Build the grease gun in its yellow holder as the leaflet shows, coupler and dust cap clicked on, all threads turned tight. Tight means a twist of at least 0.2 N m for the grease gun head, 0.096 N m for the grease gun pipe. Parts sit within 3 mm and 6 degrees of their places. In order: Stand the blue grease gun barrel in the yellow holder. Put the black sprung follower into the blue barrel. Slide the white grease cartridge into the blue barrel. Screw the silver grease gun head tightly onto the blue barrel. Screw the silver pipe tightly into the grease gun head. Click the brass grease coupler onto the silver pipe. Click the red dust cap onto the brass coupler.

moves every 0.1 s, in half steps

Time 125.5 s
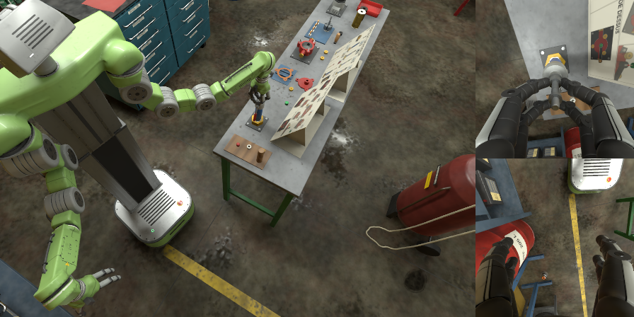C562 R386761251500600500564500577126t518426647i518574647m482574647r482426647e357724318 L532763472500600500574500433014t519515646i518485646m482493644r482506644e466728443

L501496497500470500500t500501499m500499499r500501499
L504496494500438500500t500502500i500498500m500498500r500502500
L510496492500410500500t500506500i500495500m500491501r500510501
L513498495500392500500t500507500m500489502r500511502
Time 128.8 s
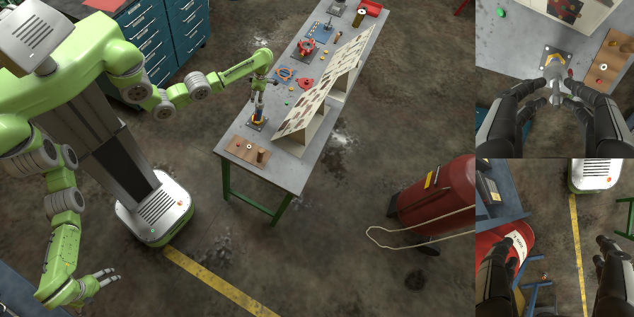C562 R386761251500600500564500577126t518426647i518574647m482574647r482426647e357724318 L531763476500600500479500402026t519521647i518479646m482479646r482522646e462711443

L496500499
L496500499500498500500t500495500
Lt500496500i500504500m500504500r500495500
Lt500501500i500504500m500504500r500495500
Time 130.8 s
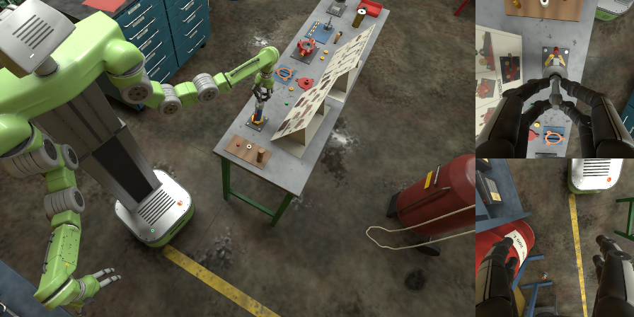C562 R386761251500600500564500577126t518426647i518574647m482574647r482426647e357723318 L538763479500600499415500553011t518514646i518487646m482495643r482504643e469717447

L509498489502614499500
L506498485502614499500e511520494
Re501502497 L503498484500614500500e509524495
L501498483500614500500
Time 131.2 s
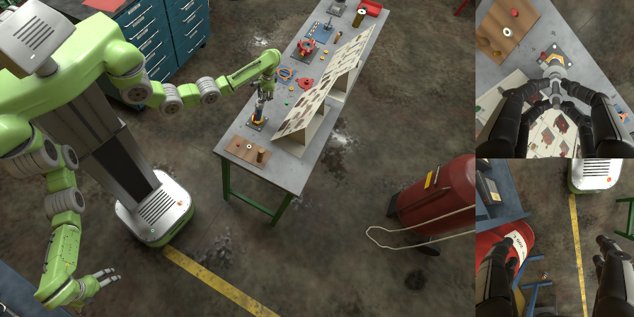C562 R386761251500600500564500577126t518426647i518574647m482574647r482426647e357724318 L540763476499600500482500598011t518514646i518487646m482495643r482504643e472720446

L496500482500614500500
L492500484500614500500
L490498484500614500500e494510489
L487498486500614500500
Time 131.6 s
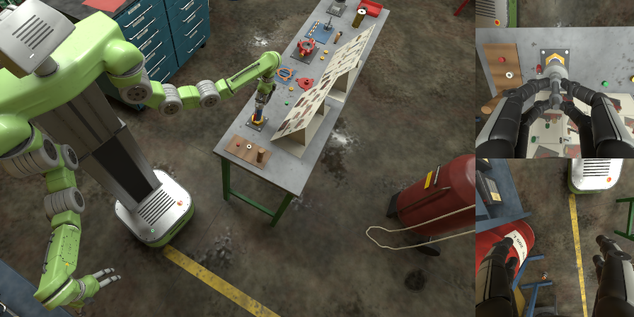C562 R386761251500600500564500577126t518426647i518574647m482574647r482426647e357724318 L539763472500600500560500580011t518514646i518487646m482495643r482504643e471723444

L483498489500614500500i499534480
L482500491499614498500
L481500494500608500500
L482498498500586500500
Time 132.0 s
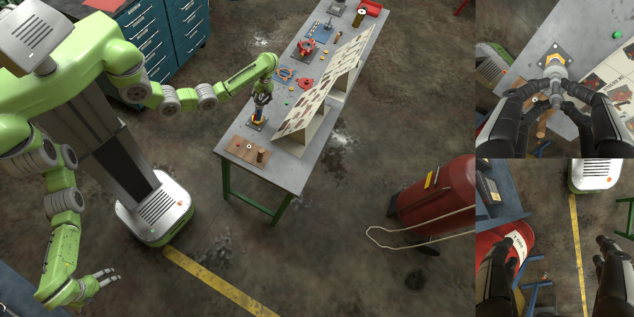C562 R386761251500600500564500577126t518426647i518574647m482574647r482426647e357724318 L536763470500600500599500513011t519514646i518487646m482495643r482504643e469727443

L487500500500562500500
L490500501500546500500
L492498501500538500500
L492498503500532500500
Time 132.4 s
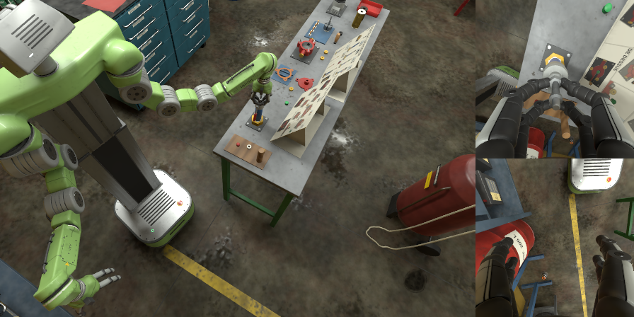C562 R386761251500600500564500577126t518426647i518574647m482574647r482426647e357724318 L534763470500600500598500480011t519514646i518487646m482495643r482504643e468729443

L492498503500526500500
L494498502500520500500
L494498502500516500500
L494498502500512500500
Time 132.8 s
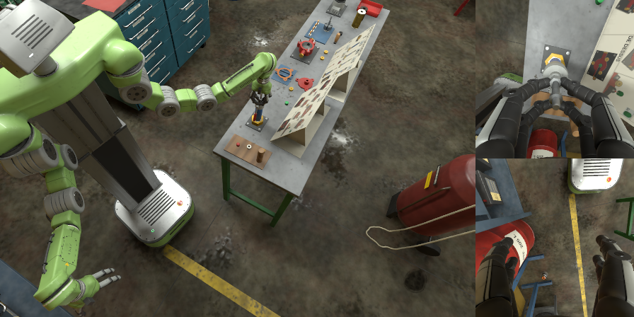C562 R386761251500600500564500577126t518426647i518574647m482574647r482426647e357724318 L534763471500600500595500468011t520514646i518487646m482495643r482504643e468729443

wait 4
Lt499488495i500518492m500514493r500486493
Lt500501500i500501500m500501500r500499500
L496496501i500499500m500499500r500501500
Lt500501500i500498500m500499500r500501500
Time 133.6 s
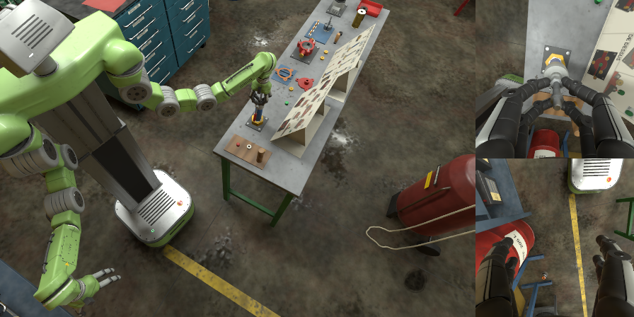C562 R386761251500600500564500577126t518426647i518574647m482574647r482426647e357724318 L534763471500600500594500466016t520517646i518486646m482493644r482506644e467729443

Lt500501499m500499499r500501499
Lt500502500i500498500m500498500r500502500
Lt499506500i500493500m500490501r500511501
Lt498506500i500494500m500489502r500512502
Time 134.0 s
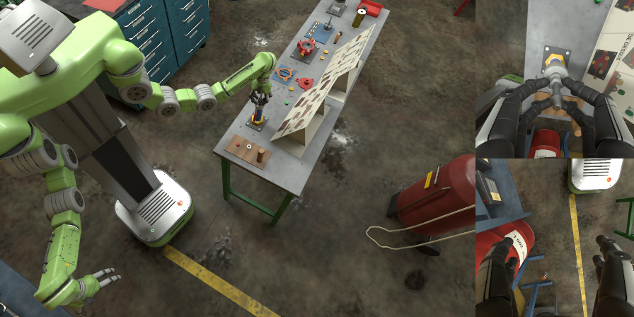C562 R386761251500600500564500577126t518426647i518574647m482574647r482426647e357724318 L534763471500600500594500466023t520521646i518482646m482488644r482512644e467728443

L497498499t498503500m500489502r500511502
Lr500507501
Lm500496501r500504501
hold
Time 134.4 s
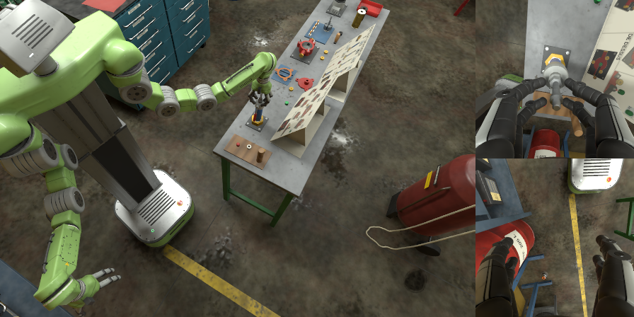C562 R386761251500600500564500577126t518426647i518574647m482574647r482426647e357724318 L534763471500600500594500466028t518522646i518479646m482479646r482521646e467729443

L497492499
L497468499
L496438499
L496414499r500501500
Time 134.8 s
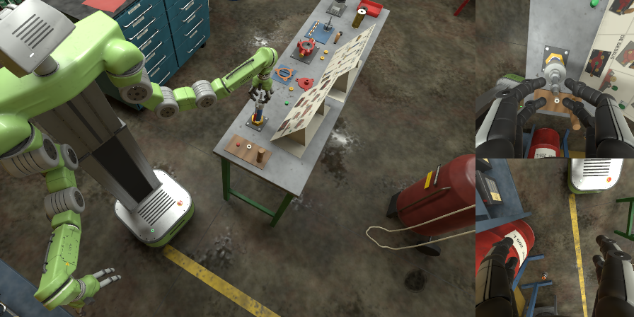C562 R386761251500600500564500577126t518426647i518574647m482574647r482426647e357724318 L534755471500600500594500466028t518522646i518479646m482479646r482521646e467722443

L496408495500494500500
L504424475500464500500
L514452453498430501500
L519478437498410501500
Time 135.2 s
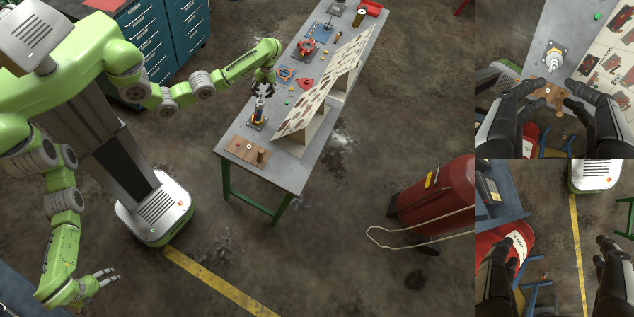C562 R386761252500600500564500577126t518426647i518574647m482574647r482426647e357724318 L536742464500600500600500499028t518522646i518479646m482479646r482522646e468707440

L519496432500402500500
L517514431500400500500
L517526431500400500500
L517540431500400500500
